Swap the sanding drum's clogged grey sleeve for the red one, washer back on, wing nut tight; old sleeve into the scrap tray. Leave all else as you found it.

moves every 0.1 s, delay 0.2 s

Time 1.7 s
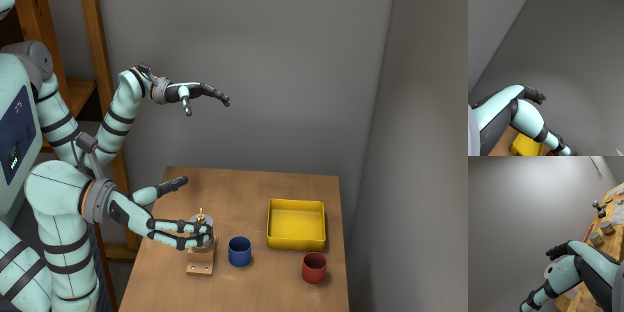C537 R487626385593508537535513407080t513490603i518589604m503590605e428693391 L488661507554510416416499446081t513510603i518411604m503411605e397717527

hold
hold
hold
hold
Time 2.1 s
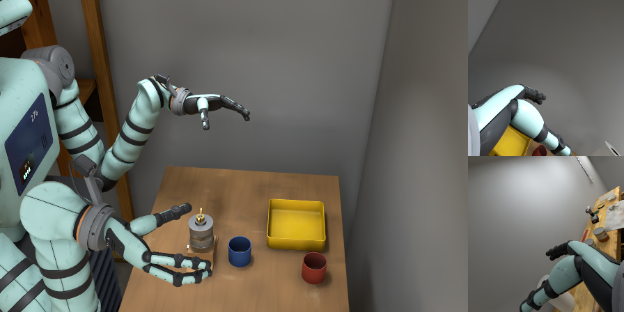C537 R487625374595507531530513405080t513490603i518589604m503590605e431693381 L495660495549510413413499451081t513510603i518411604m503411605e411718519

hold
hold
hold
hold
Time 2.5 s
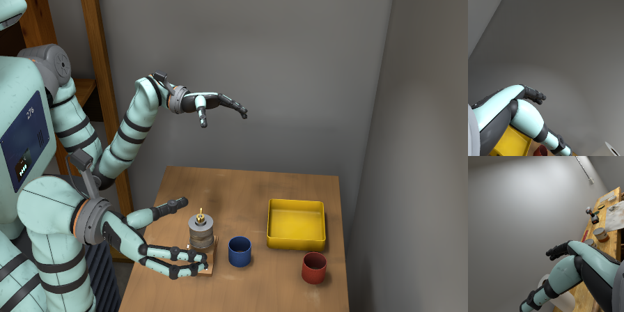C537 R487625375595507531530513405080t513490603i518589604m503590605e431693381 L495660497549510413413499451081t513510603i518411604m503411605e411717519

hold
hold
R499498501
R500498500e504500500 L500503500e501503501
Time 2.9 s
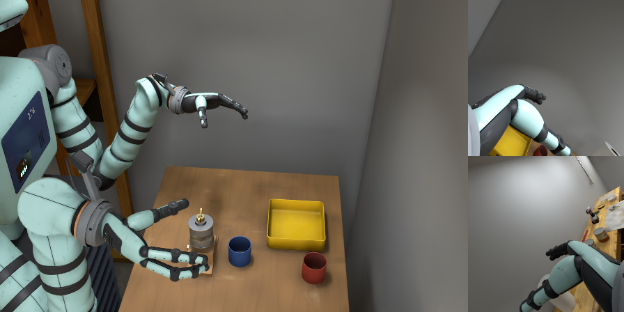C537 R487625375595507531530513405080t513490603i518589604m503590605e431693381 L494660496549510413413500451081t513510603i518411604m503411605e411717519

Re509500500 L500507500e501509502
Re514500501 L500511501e503513502
Re518500501 L499513501e503516502
Re520499502 L499515501500500500500e504518502
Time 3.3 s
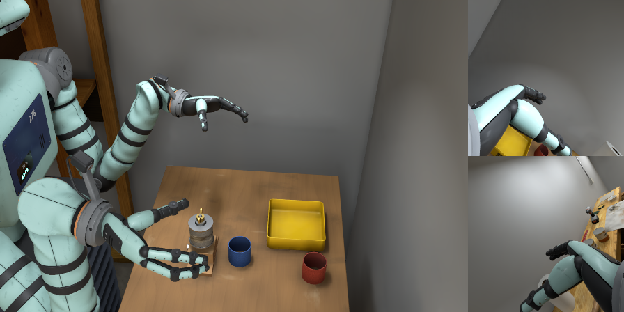C537 R487625375595507531530513405080t513490603i518589604m503590605e432693381 L495662496549510413413499451081t513510603i518411604m503411605e411719520

Re521499502 L499516501e504519501
Re520499503 L499515501e504519501
Re517499503 L499513501e504517501
R498498501e514499503 L498510501e503514501
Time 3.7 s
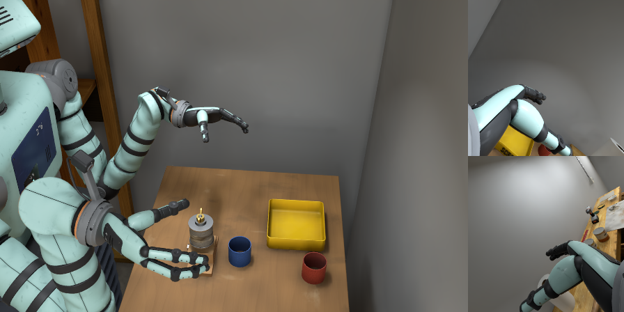C537 R487625375595507531530513406080t513490603i518589604m503590605e441693383 L495670497549510413413499451081t513510603i518411604m503411605e412727520

Re509500502 L497506500e502510502
Le501505502
hold
hold
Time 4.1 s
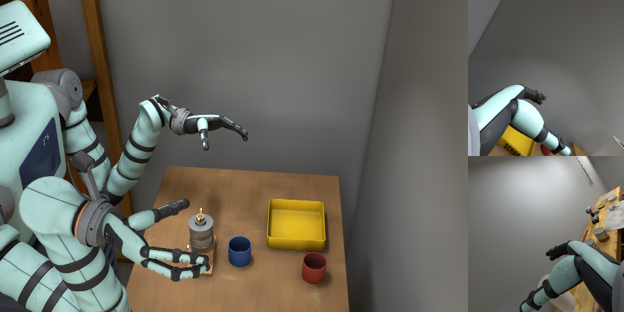C537 R487625375595507531530513406080t513490603i518589604m503590605e447692384 L495675496549510413413499451081t513510603i518411604m503411605e413734521

hold
hold
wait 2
L499499501i501500500
Lm501500500
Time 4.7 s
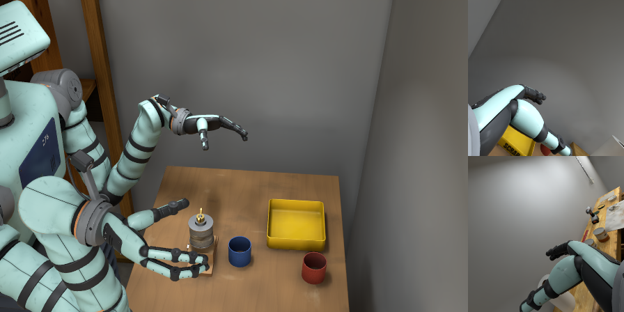C537 R487625375595507531530513405080t513490603i518589604m503590605e447692384 L495675496549510413413499451081t513510603i518411604m503411605e413734521

Li502500500m502500500
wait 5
L500498501501500498500e501501506
L500498500503500496500e502501514
L500499498506501495500e502501519
